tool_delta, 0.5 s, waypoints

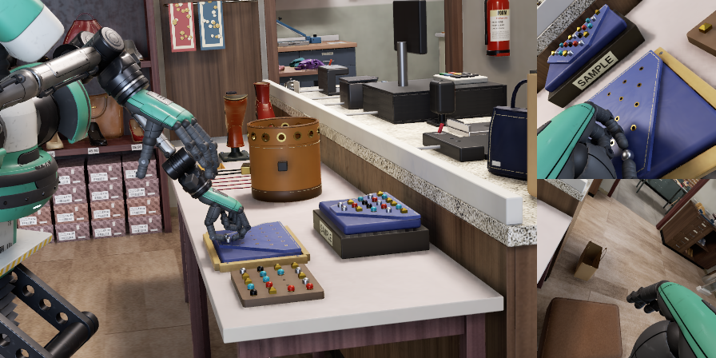R -163 260 1408, 0 100 0, 99 0 -16, 96, tips 15 -12 123, 21 106 124, 4 106 125, -13 107 122, -28 104 102. L -126 558 2047, -1 100 -1, -99 -1 -17, 6, tips 17 -31 106, 18 -61 108, 7 -44 66, -10 -42 59, -21 -41 53. Camera 590, -1 20 98, 100 6 0

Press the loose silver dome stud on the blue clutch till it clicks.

R500500500 L500493488500500500506t500502500i499495500m500500507r500502506l500502505
